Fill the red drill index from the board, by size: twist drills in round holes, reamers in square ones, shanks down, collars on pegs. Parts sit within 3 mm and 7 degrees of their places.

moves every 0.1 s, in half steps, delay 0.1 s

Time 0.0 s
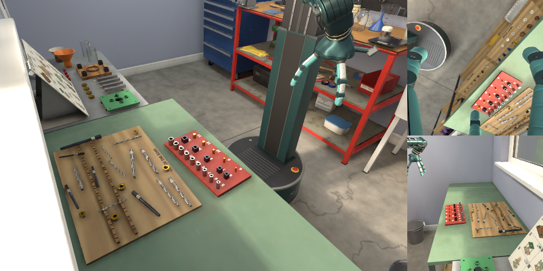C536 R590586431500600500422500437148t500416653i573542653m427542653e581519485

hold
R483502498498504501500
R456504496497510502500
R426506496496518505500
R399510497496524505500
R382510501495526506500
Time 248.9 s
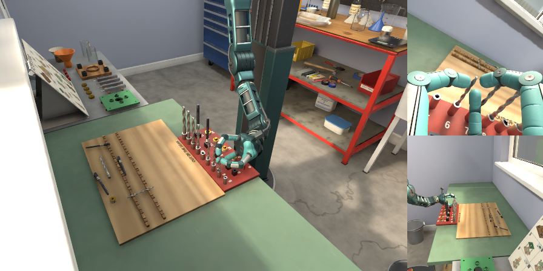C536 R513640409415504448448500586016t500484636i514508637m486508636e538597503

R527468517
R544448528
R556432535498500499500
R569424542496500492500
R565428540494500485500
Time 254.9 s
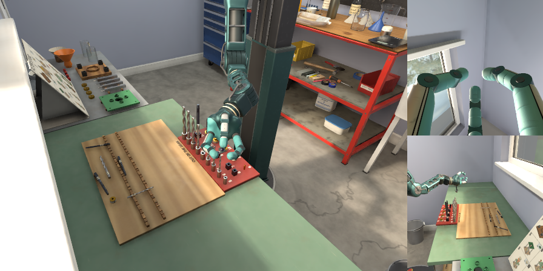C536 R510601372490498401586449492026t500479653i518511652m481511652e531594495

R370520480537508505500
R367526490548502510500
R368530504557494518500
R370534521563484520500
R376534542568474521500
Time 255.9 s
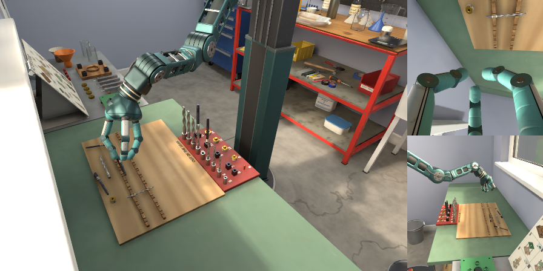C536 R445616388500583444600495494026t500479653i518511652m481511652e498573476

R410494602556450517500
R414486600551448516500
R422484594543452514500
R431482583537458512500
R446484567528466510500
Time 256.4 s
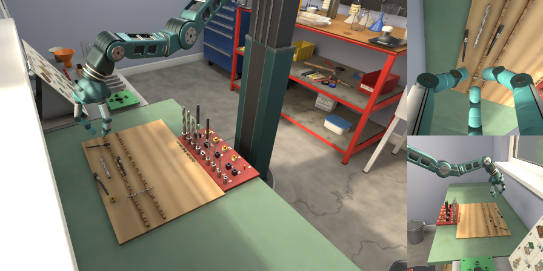C536 R422614415503599487593502537026t500479653i518511652m481511652e482562477

R461484545521474506500
R481494523512486504500
R494498508
hold
hold
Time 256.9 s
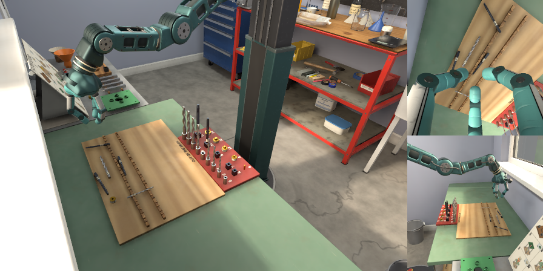C536 R415612424500600500586500552026t500479653i518511652m481511652e477559479

hold
R500506500e500506500
R500520500e498520499
R500536500e500534500
R498548499e500540500
R498552499e500542500
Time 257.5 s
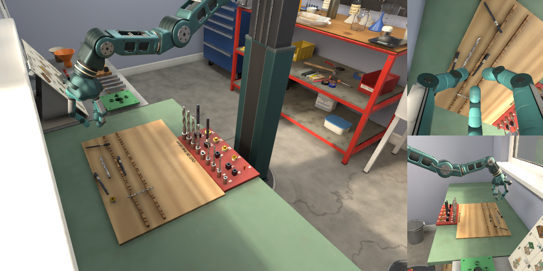C536 R415616423500600500586500552026t500479653i518511652m481511652e477563479

R500548500e500544500
R500542500e500544500
R500540500e500542500
R500538500e500540500
R500538500e500540500
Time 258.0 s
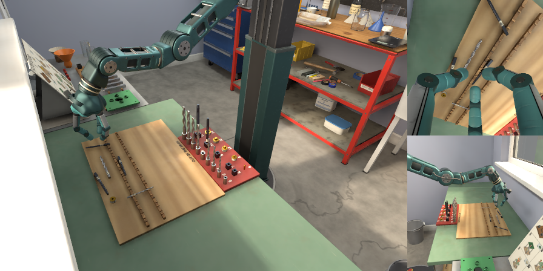C536 R415629423500600500586500551026t500479653i518511652m481511652e477574479

R500540500e500542500
R500542500e500542500
R500540500e500542500
R500530500e500540500
R500516500e500530500
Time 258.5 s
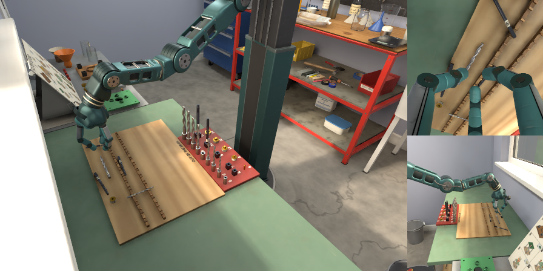C536 R415640423500600500586500551026t500479653i518511652m481511652e477585479

hold
hold
R500504500
R501526498
R503546497
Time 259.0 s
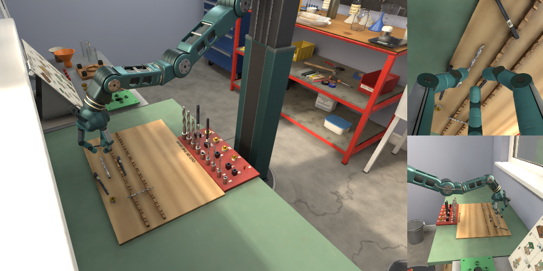C536 R415642423500600500586500552026t500479653i518511652m481511652e477589479

R503552497
R500548497
R498540499
R500530500
R500522500
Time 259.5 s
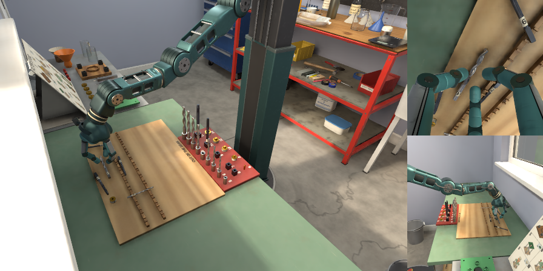C536 R415654423500600500586500552026t500479653i518511652m481511652e476587478

R500514500
R500506500
hold
hold
Rt500503500i498499500m502499500
Rt500506500i496498500m504497500
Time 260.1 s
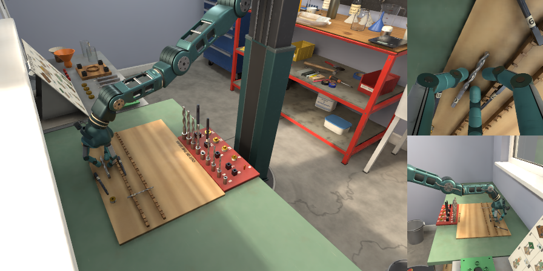C536 R415657423500600500586500551026t500479653i518511652m481511652e476586478

hold
Rt500506500i496498500m504497500
Rt500506500i496498500m505497500
Rt500506500i496498500
Rt500500499i496498500m505497500
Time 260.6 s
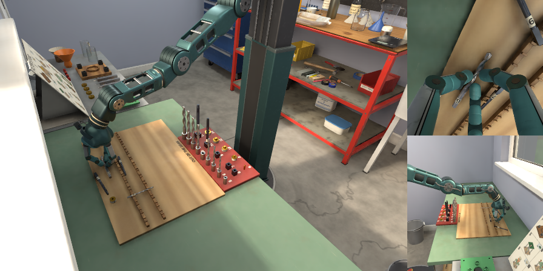C536 R415657423500600500586500551013t500487653i513508652m487508653e476586478

R500502500i495497500m506497499
Ri495497500m506496499
Ri495497500m506497499
Ri495497500m506497500
Rt500505498i494497496m506497496
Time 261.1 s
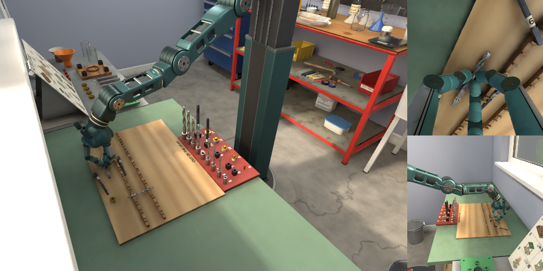C536 R415657423500600500586500551006t500485653i509505653m492505653e476586478

Rt500507497i492496495m507496495
Rt500508497i492495495m508495495
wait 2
Rt500505498i495497497m505497497
Rt500500499i501501498m499501498
Rt500494500i509505500m491505500
Rt500493500i511507500m488507500
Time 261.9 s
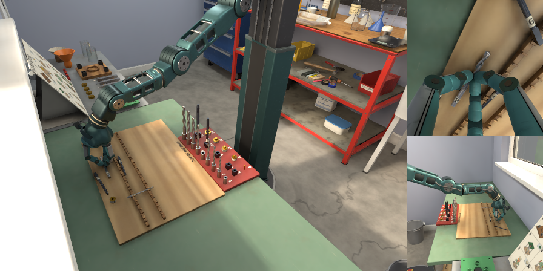C536 R415657423500600500586500551003t500486653i507504652m493504652e476586478

Rt500493500i510506501m488507501
Rm494504501
Rt500497500
Rt500499500
Rt500501500
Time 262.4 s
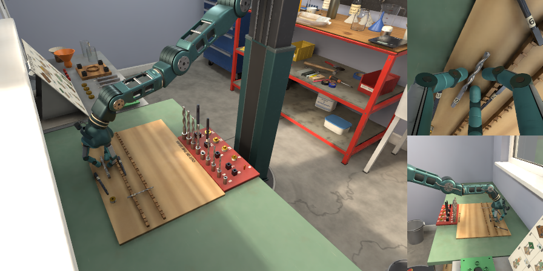C536 R415657423500600500586500551026t500479652i518511652m482510653e476586478

Rt500501500
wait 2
R500486500
R500470500
R500454500
R500446500
R502446501
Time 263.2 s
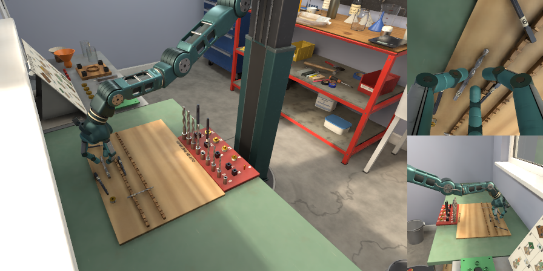C536 R415651422500600500586500551026t500479652i518511652m482511653e477588479

R500454500
R500472500
hold
hold
hold
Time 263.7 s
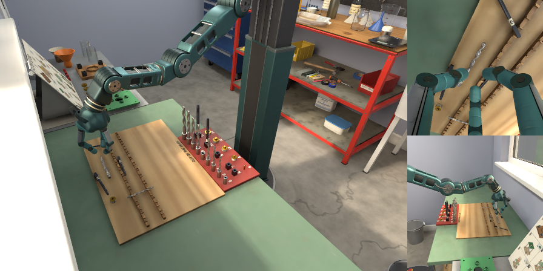C536 R415642423500600500586500552026t500479652i518511652m482511653e477588479

Rt500497502i503502502m497502501
Rt500482505i516509505m484509504
Rt500464505i535520505m465520505
Rt500447500i546526500m455526500
Rt500457496i541523495m459523495
Rt500473495
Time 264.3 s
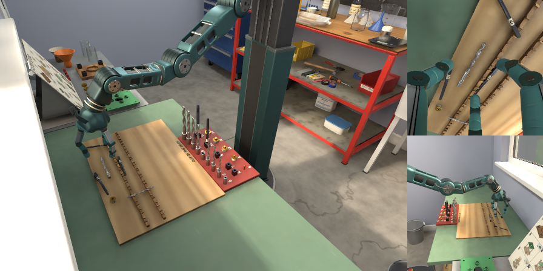C536 R415642423500600500586500551095t500444658i548528658m452528658e477588479

Rt500487496m488507496
Rt500493498
hold
Rt500499500
Rt500504500i498499500m502499500
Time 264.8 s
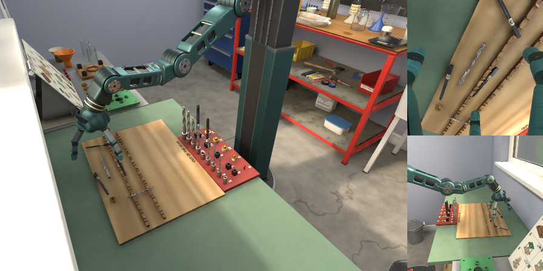C536 R415642423500600500586500551148t500414652i573542653m427542652e477588479

Rt500516505i486492504m514492504
Rt500522507i485491505m515491505
Rt500522506i485491504m515491504
Rt500523504i485491503m515491503
Rt500523502i485491502m515491502
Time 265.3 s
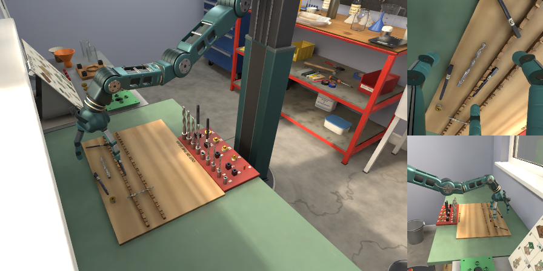C536 R415642423500600500586500551118t500435659i559534657m441534657e477588479

Rt500521501i485491501m515491501
Rt500516499i485491500m515491500
Rt500510498i485491499m515491499
Rt500508497i485491498m515491498
Rt500508496i485492497m515492497
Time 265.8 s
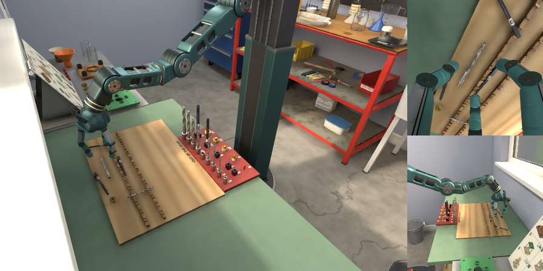C536 R415642423500600500586500551065t500464660i537521658m463521658e477588479

Rt500509496i489494497m511493497
Rt500509496i492495497m508495497
R501496498t500491494i510506493m490506493
R505486494t500489488i508504485m492505485
R509476489t500493484i505503483m494503483
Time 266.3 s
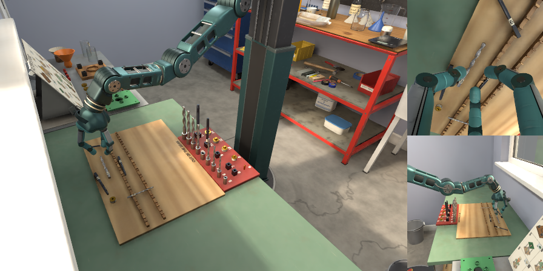C536 R415642423500600500586500551036t500474653i523513653m478513653e477588479

R510474488t500501487i499499488m501499488
R509478489t500507493i494496495m506496495
R505488494i492495498m509495498
Rt500504499i495497499m505497499
Rt500504499i495497499m505497499
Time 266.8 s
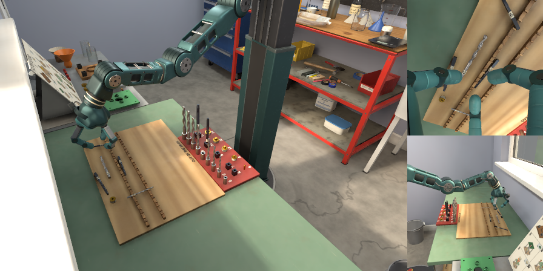C536 R417637420500600500586500551038t500472637i523513637m477513637e478587477

Rt500505500i497498500m503498500
Rt500503499i499499499m501499499
Rt500506497i494497496m506497496
R500510500t500503500i499500500m501500500e498508499
R500526500t500502499i495497498m505497498e498524499
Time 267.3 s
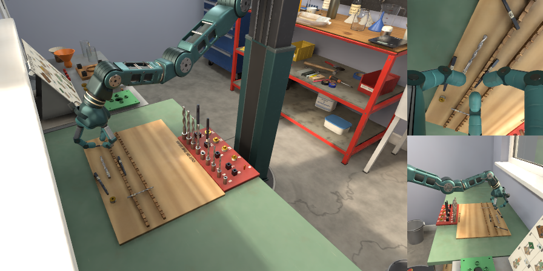C536 R417637420500600500586500551026t500477636i518510635m482510635e478587477

R500540500t500499501i502501502m498501502e498536499
R500542500t500500501e500540500
R500536500e498536499
R500520500e498524499
Re498512499
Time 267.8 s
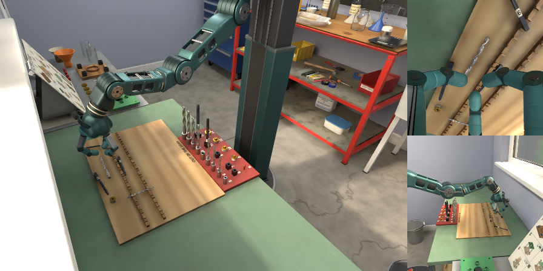C536 R417646420500600500586500551024t500479636i517510636m483510636e478595477

hold
hold
hold
R498524499
R500546497500500497500
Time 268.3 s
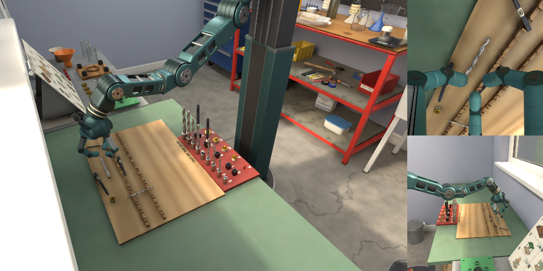C536 R417647420500600500586500552025t500479636i518510636m482510636e477597477

R500552497
R498546499
R500538500
R500530500
R500522500
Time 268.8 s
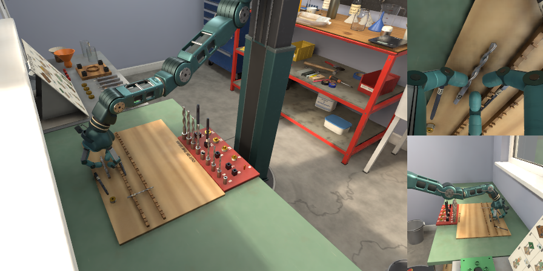C536 R417659419501600500586499551025t500479636i518510636m482510636e477595477

R500516500
hold
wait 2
Rt500505500i496498500m504498500
hold
Rt500505500
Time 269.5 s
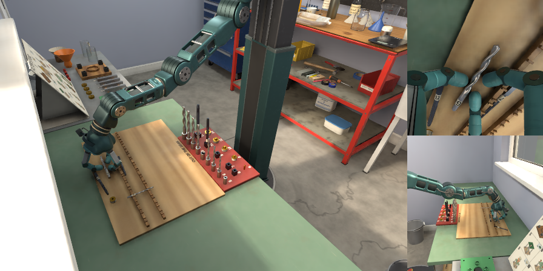C536 R417661419501600500586499551023t500481636i517510636m483510636e477595476

Rt500504500i496498500m504498500
Rt500504500i496498500m504498500
Rt500499500
Ri496498500m504498500
Ri496497500m504497500
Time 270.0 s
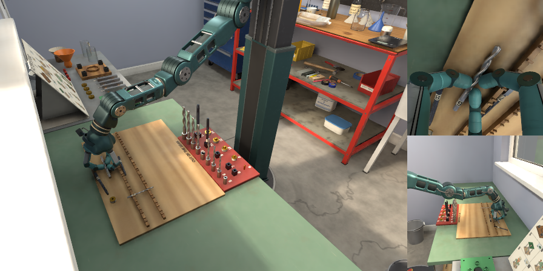C536 R417661419501600500586499551012t500486637i512507637m488507636e477595476

Ri496498500m504498500
Ri496497500m504497500
Ri495497500m505497500
hold
Rt500504498i496498497m504498497
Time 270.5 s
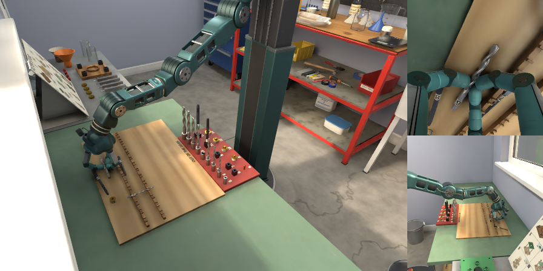C536 R417661419501600500586499551007t500483637i507504638m493504638e477595476

Rt500505497i496498495m504498495
Rt500506497i495497495m505497495
hold
hold
R500500500
R500494500e500492500
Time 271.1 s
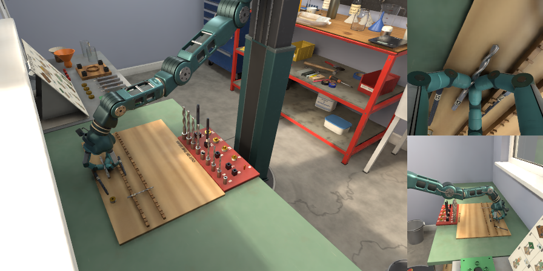C536 R417661419501600500586499551006t500484636i507504637m493504637e477595476

R500482500e502482501
R500470500e502470501
R500462500e500462500
R500454500e502464501
R500450500e502466501
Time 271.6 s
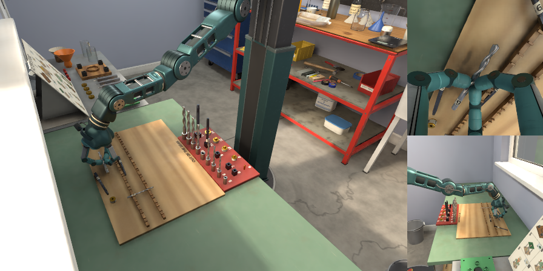C536 R417654419501600500586499551006t500484636i507504637m493504637e477589476

R500452500e502466501
R500460500e502464501
R500466500e500464500
R500466500e500464500
R500464500e502464501
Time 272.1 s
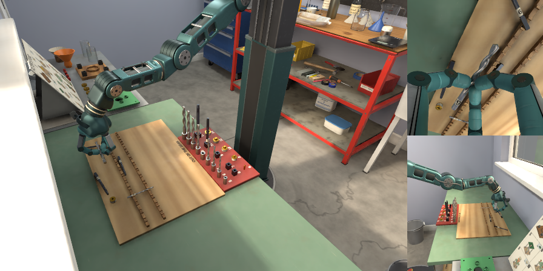C536 R417643419501600500586499552006t500484636i507504637m493504637e477580476

R500462500e502462501
R500462500e500462500
R500466500e500462500
R500466500e502464501
R500464500e502464501
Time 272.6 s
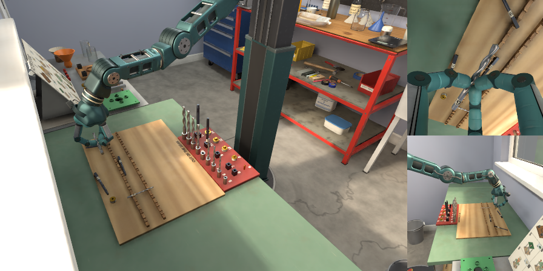C536 R417634419501600500586499551006t500484636i507504637m493504637e477570476

R500462500e502464501
R500466503e502464501
R499462502e502462501
R500460500e500462500
R500462500e501462498
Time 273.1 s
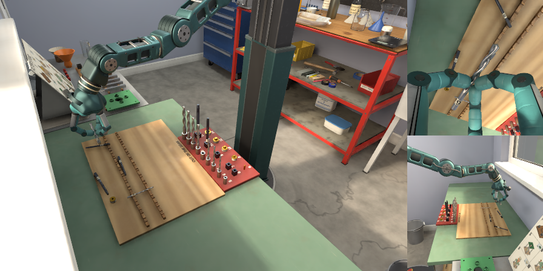C536 R417624420501600500586499551006t500484636i507504637m493504637e477560477

R500462500e502462501
R500462500e500462500
R500462500e502462501
R500464500e500462500
R500462500e502464501
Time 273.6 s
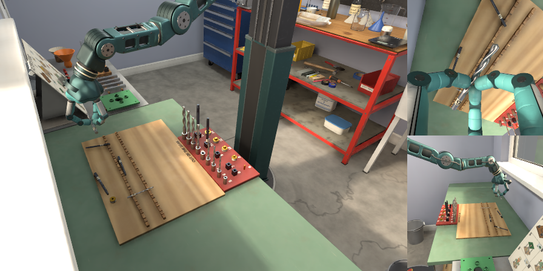C536 R417614419501600500586499551006t500484636i507504637m493504637e477550477

R500462500e502464501
R500464500e502464501
R500466500e500464500
R500468500e500464500
R500474500e500462500
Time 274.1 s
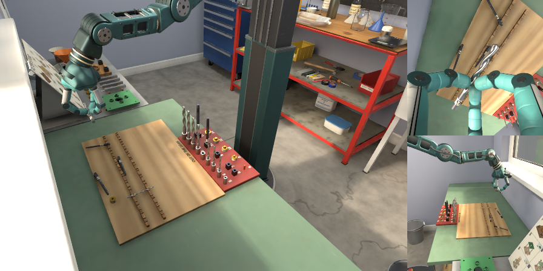C536 R417604419501600500586499551006t500484636i507504637m493504637e477541476

R500486500e500470500
Re500484500
R500498500
hold
R500498500
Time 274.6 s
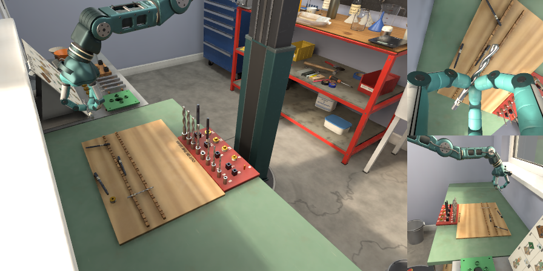C536 R417602419501600500586499551006t500484636i507504637m493504637e477535476

hold
R506506505501504498500
R519526515501512493500
R537548527502524488500
R551568541503536484500
R563580553505546481500
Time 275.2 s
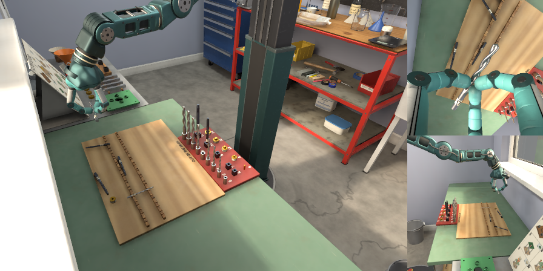C536 R421607423506600500590495543006t500484636i507504637m493504637e479540478

R568588562507554482500
R571588568507560485500
R571586575506564489500
R570582579508566493500
R567578585510568498500
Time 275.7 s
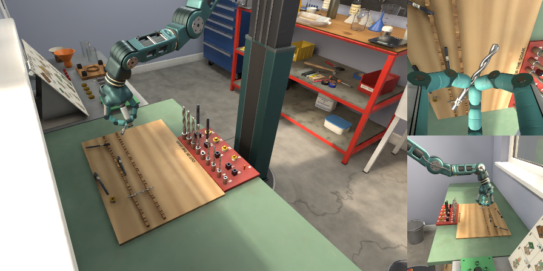C536 R439630439520598498598480494006t500484636i507504637m493504637e489558488

R565574591510570503500
R562568599511572509500
R555560601512570514500
R547550597512562517500
R537540584512552517500
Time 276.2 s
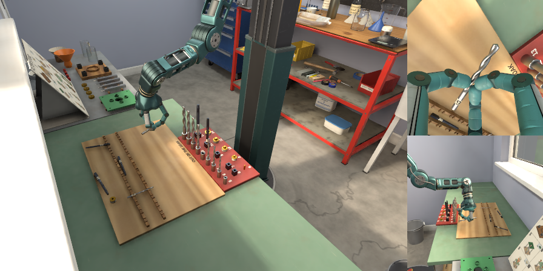C536 R456649464512599495575488435006t500484636i507504637m493504637e505574504

R527532565509540515500
R515522543507524511500
R506512521503510505500
hold
hold
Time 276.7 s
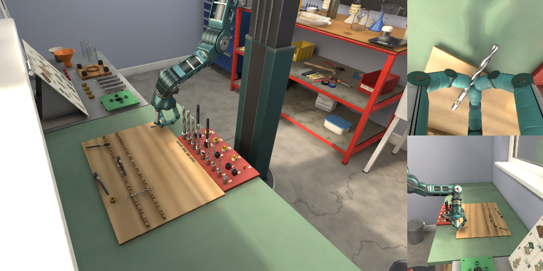C536 R462656480499600500552500415006t500484636i507504637m493504637e512579512

hold
hold
R498512499
R498522499
R500524500
R501518498
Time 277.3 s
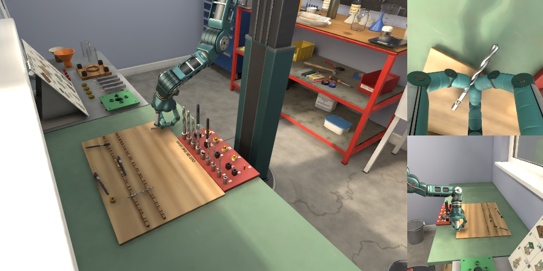C536 R462659479500600500552500415006t500484636i507504637m493504637e511578511

R501508498
hold
hold
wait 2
Rt500503498i498499497m502499497
Rt500500499i504502499m496502499
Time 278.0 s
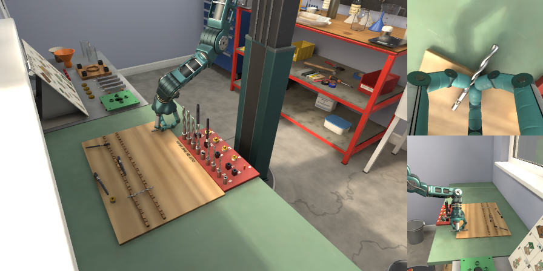C536 R462661479499600500552500415006t500484636i507504637m493504637e511578511

Rt500498500i508505500m492505500
Rt500498500i509505500m491505500
Rt500498500
hold
Ri501500500m499500500
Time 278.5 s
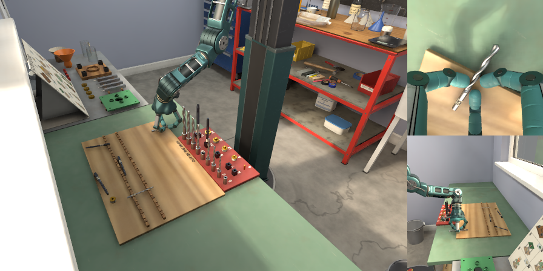C536 R462661479499600500552500415020t500482636i515509636m484509636e511578511

hold
hold
R497476500
R496446499
R496418499
R500406500
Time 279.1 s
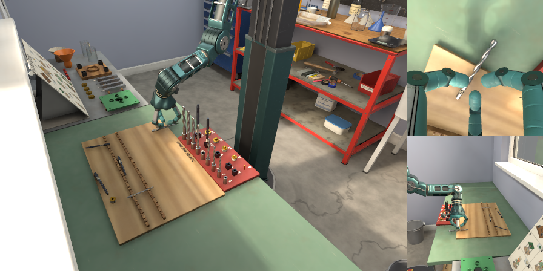C536 R461654479499600500552500415021t500481636i516509636m484509636e512579512

R502428501
R502468501501500498500
R502510501
R503532500
R502528501
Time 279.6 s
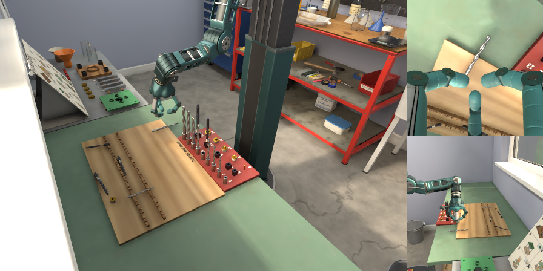C536 R462644479500600500552500415021t500481636i516509636m484509636e514579514

R502510501
hold
hold
Rt500500501i500500501m500500501
Rt500492507i506504507m494504507
Rt500473516i524514516m477514516
